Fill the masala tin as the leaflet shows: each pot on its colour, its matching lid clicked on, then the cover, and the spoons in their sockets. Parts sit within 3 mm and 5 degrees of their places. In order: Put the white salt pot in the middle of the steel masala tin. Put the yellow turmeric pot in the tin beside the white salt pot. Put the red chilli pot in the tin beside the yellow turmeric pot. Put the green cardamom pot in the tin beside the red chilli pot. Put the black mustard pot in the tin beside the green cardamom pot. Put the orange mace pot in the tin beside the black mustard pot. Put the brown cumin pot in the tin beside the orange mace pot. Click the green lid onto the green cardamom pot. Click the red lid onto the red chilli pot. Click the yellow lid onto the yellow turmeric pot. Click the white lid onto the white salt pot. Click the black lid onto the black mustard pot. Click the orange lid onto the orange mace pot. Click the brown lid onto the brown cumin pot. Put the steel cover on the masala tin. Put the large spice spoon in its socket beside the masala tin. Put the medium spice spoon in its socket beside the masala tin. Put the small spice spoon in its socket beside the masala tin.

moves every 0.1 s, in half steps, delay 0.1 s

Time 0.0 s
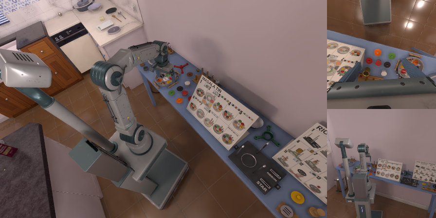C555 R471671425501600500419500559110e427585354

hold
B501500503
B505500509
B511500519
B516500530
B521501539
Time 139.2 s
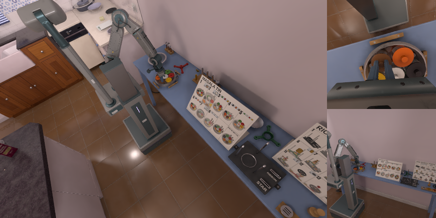C555 R451733485500600500460500592014e408601505

R500500500500500500510
R500500500500500500504
R500496500
R500478500
R501460503
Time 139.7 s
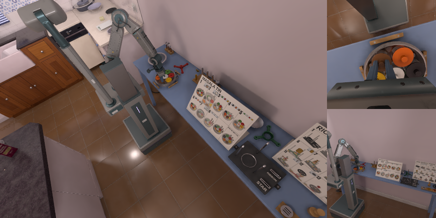C555 R451733485500600500460500591018e407601505

R498458517
R495468534500500500534e462488520
R490482561e462494532
R485490583e465498536
R483496595e466502538
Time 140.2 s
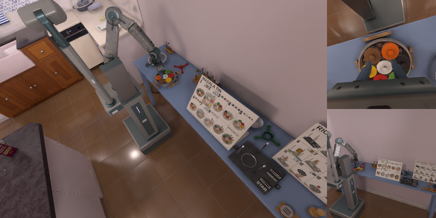C555 R449724495500600500460500591052e398597509

R485500601
R484502602
R484502602
R484502602
R484502602
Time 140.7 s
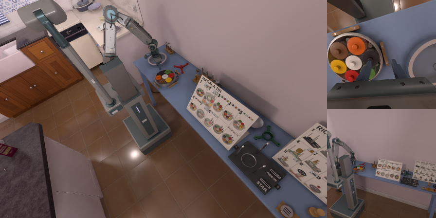C555 R445724522500600500460500592052e389598520

R484502602
R484502602
R484502602
R482502601
R483502595
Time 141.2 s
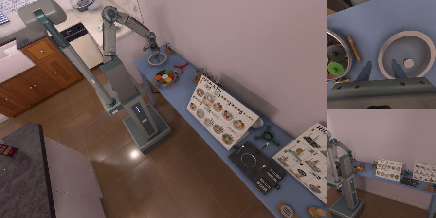C555 R441725550500600500460500592052e381603532

R488502586
R490502565
R492500545
R497500523
R501500507500500500500
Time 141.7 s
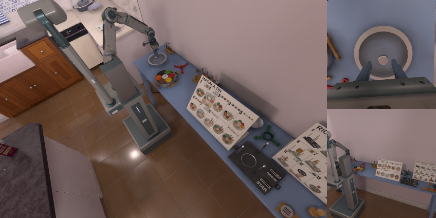C555 R438725568500600500460500592052e377609540

hold
hold
R500514500500500500495
R500528500
R501536503
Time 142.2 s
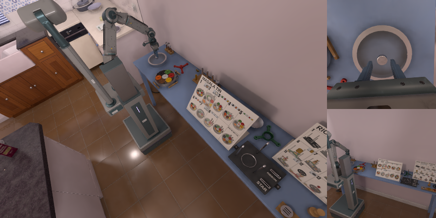C555 R438727568500600500460500592047e377610541

R499536502
R500532500
R500524500
R500514500
hold
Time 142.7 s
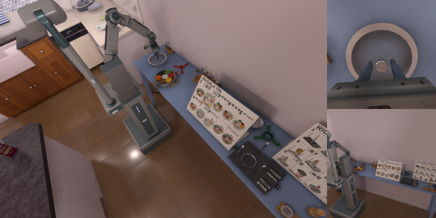C555 R438735569500600500460500592047e380614545

hold
R500498500500500500472
hold
hold
hold
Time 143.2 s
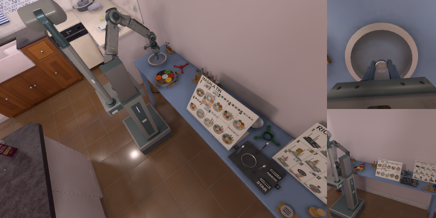C555 R438735569500600500460500592031e381614545

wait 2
R502482496
R503462490
R508446472
R512440452e489462462
R520440433
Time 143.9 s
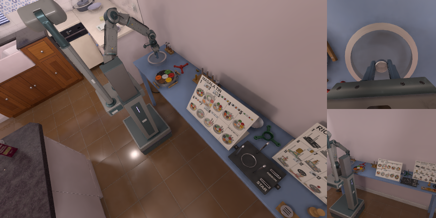C555 R439728566500600500460500592031e379610541

R522446421
R525458411
R527470408
R528482406
R527490403
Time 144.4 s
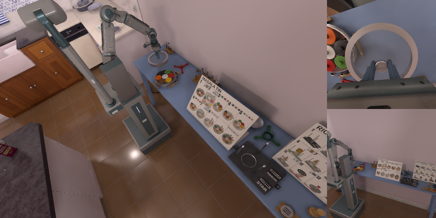C555 R445716545500600500460500592031e380600528

R528496401
R528500401
R527504403500500500500
R526506405
R525510411
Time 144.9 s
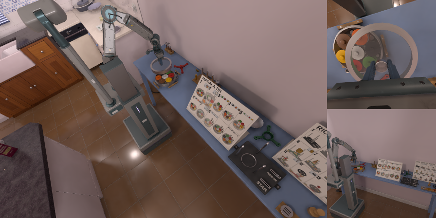C555 R452716518500600500460500591031e388597517

R522514421
R517512439
R512508457
R507504479
hold
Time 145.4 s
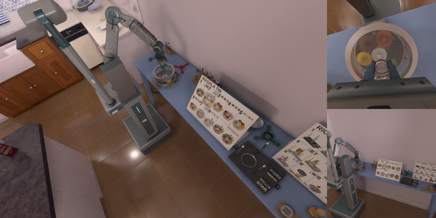C555 R458719499500600500460500592031e397598512

hold
hold
R498516499
R498530499
R498536499
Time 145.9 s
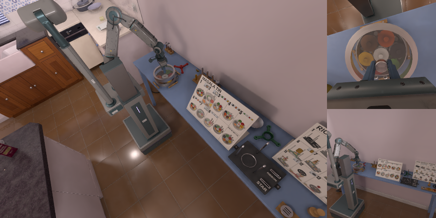C555 R458720499500600500460500592031e398598512

R500532500
R500528500
R500526500e517514511
R498524499
R498528499
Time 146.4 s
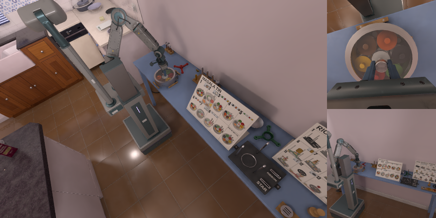C555 R458728499500600500460500592031e404602514

R498530499
hold
hold
R502500501500500500500
hold
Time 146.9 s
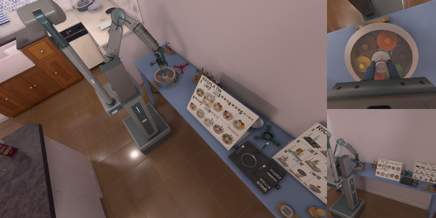C555 R458729499501600500460500591031e404603514

hold
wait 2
R501496498
R501494498
R501492498
hold
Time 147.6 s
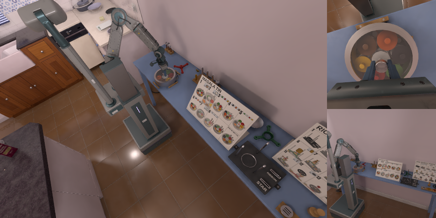C555 R458729499500600500460500591031e404602514

hold
hold
R500496500
R500500500500500500514
hold
hold
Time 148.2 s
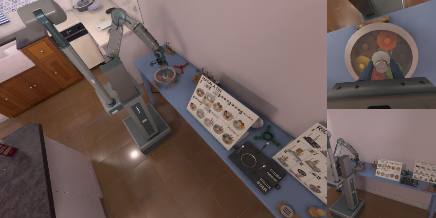C555 R458728499500600500460500592045e404602514

hold
R499496502
R499468502
R501440503
R500442509502500496500
R504458522504498493481
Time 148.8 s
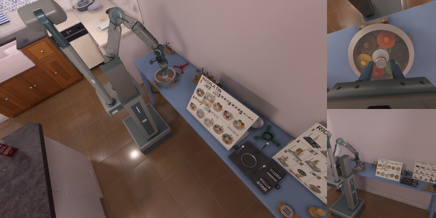C555 R458722499501600500460500591045e399599513

R509472555505498491500
R511478585504496488500
R510486605504494488500
R511492610506494489500
R513496611505496491500
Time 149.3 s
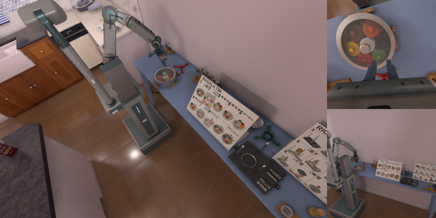C555 R460714516509599504457500590026e390596514

R514496614505496491500
R511496615504494493500
R510496612504494497500
R508496611502494501500
R508496611500494500500
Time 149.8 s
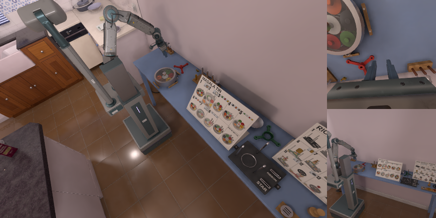C555 R464713546515599508453500588026e387601526

R510496612500494500500
R510496612500494500500e499542556
R511498610e501546553
R508500611503494499500e506550548
R509502605503494499500e510552544
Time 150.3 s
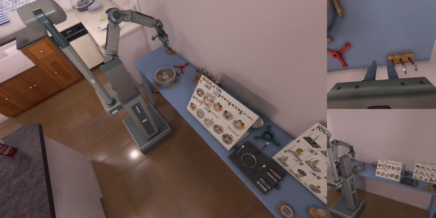C555 R466712576514599508449500586026e387612541

R508506595500494500500
R506508574500496500500
R505508550
R505502525
hold
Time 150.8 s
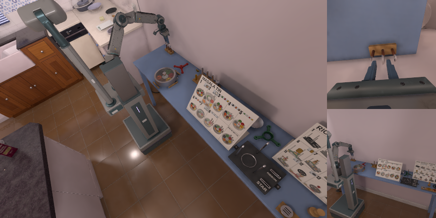C555 R468713599514599509445500584026e390625550

R500500500
hold
R500502500500500500495
R502514501
R502528501
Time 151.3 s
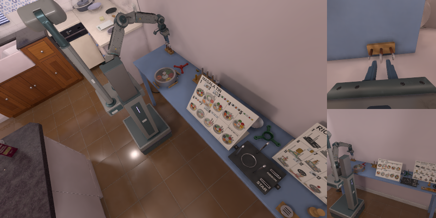C555 R469713600514599509445500584021e390626551

R504536502
R504538500500498500500
R503534499
R503526499
R502514501
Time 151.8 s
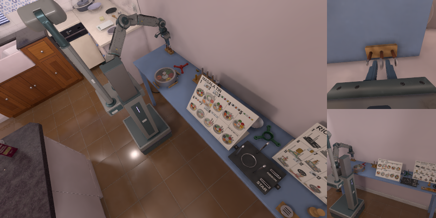C555 R470722600514599509445500583021e393630552

R500506500
hold
R500498500501500498479
R500498500
hold
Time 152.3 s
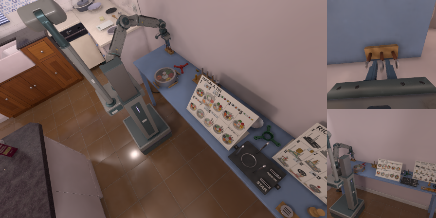C555 R470724600514599509445500583016e393630553

hold
hold
hold
R500474500
R499450497499502502500
R497444485500508500500
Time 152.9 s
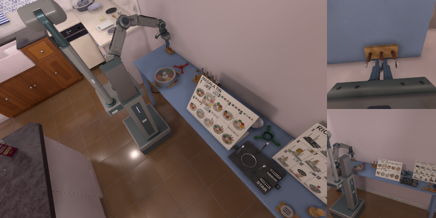C555 R470722600515598509445500583007e392629552

R495454468500514500500
R490464447500524500500
R490472429500534500500
R492482423500538500500
R492488421499538502500
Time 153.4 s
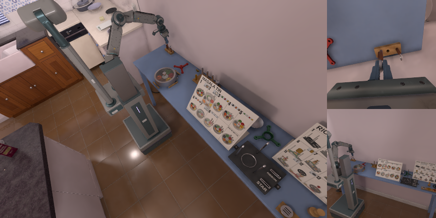C555 R468711590516598507460500592007e387619547

R496492423499538502500
R498494424498538499500e480484491
R500496423498538499500e482488495
R502498424500538500500
R507498424500538500500
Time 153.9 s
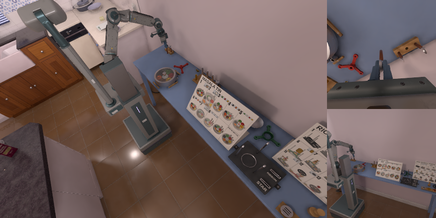C555 R467709569517599501495500600007e381613543

R508498425499538502500
R510498426497538501500
R513500425498538499500
R516500424500538500500
R519498426500538500500
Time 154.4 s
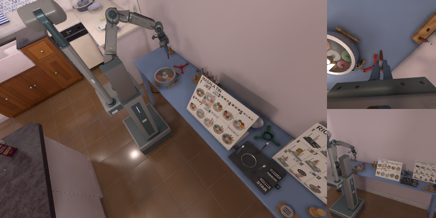C555 R469708548516599495531500595007e382611541

R522498425500538500500
R523500428500538500500
R525500427500538500500
R529500429497536501500
R531498430497536501500e537522504
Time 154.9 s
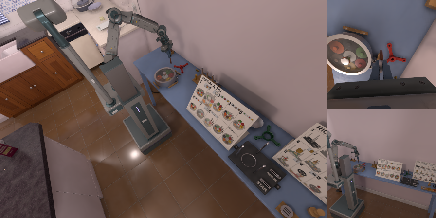C555 R475708528513599490562499578007e388612540

R531498433500536500500e540522501
R529500443501530498500
R524500456500522500500
R512500477500514500500
hold
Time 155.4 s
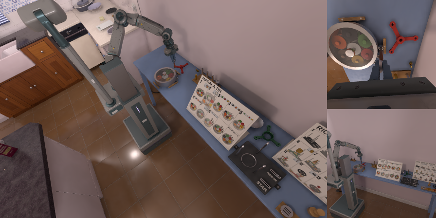C555 R483708512509599486582500557007e398617539

hold
hold
R500518500
R501536498
R501544498
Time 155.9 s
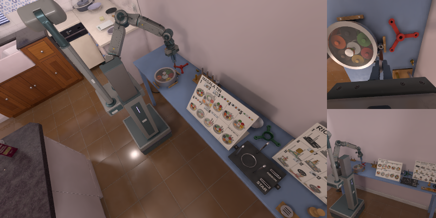C555 R483709511509599486583500555007e399618540

R500542500
R497538501
R498536499
R500534500
R500530500
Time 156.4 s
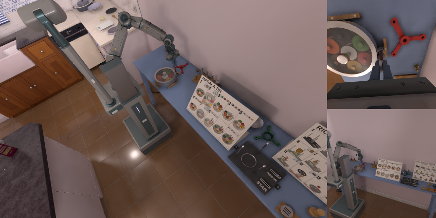C555 R483720511509599486583500555007e403622541

R500518500
hold
hold
R500502500500500500510
hold
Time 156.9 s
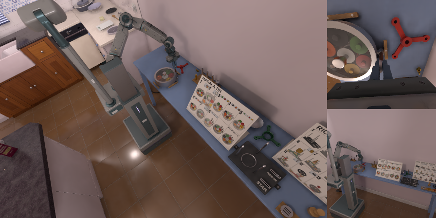C555 R483724511509599486583500555007e404623542

hold
hold
R500488500
R500470500
R500446500
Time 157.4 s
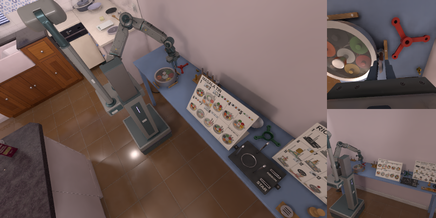C555 R483724511509599486583500555017e404623542

R499422502500498500500
R499414515500492500500e465468493
R493420535500484500500
R489444555500476500508
R485472569500468500500
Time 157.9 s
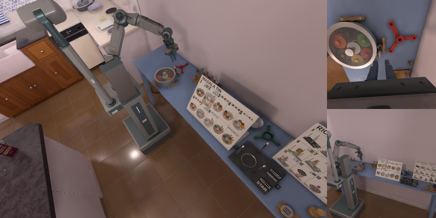C555 R483705515510599487580500560017e396615539

R483492577499464502500
R484502580499462502500
R484506580500462500500
R484506580500462500500
R483506582500464500500
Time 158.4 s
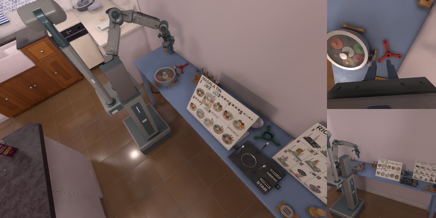C555 R478702535514599490556500583025e388612540

R483508582500464500500
R482508579502462501500
R482506579503462499500e487508511
R484504580501464498500e488510514
R482506581500464500500e493510512
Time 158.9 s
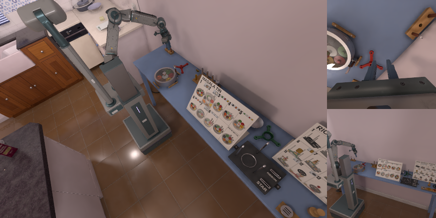C555 R474703557516599496524500597025e384613543

R484506580500462500500
R482508579500462500500
R482508581502462501500
R482508579502462501500
R483510577500464500500
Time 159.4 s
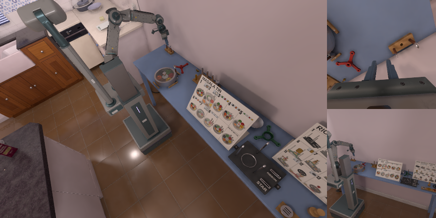C555 R469705579517599502489500599025e383617546

R482516581500464500500
R482520581502464501500
R483524577502464501500
R486524568501468498500
R487522554501474498500
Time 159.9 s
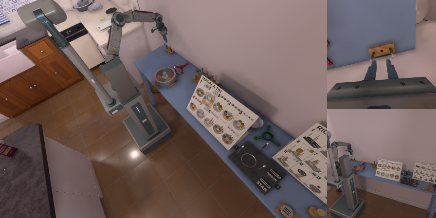C555 R465710600515599507457500590025e386624551

R491514534502484501500
R498504512502494501500
hold
hold
hold
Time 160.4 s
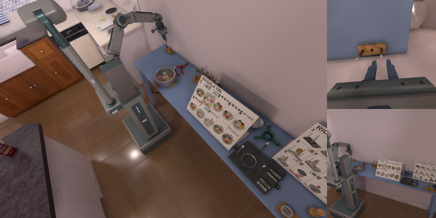C555 R463713608514599509445500584025e388627553

R502516501500500500495
R504530502
R504540502
R504538502
R504534502
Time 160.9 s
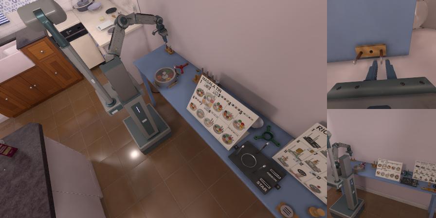C555 R464719608514599509445500584020e389630554

R501526503
R499514502
R500504500
hold
R500500500500500500479
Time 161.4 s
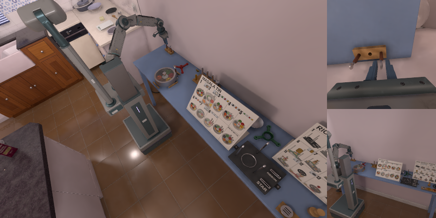C555 R464724609514599509445500584020e390633555

Re494504503
hold
hold
hold
hold
R500472500
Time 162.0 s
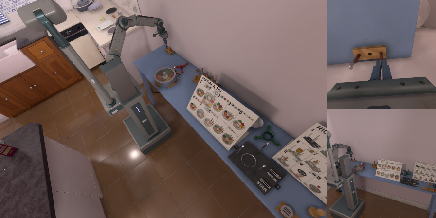C555 R464724609514599510445500584005e389633556

R501446498
R500434484500504500500
R497438467500512500500
R496448439500524500500
R495458416500534500500
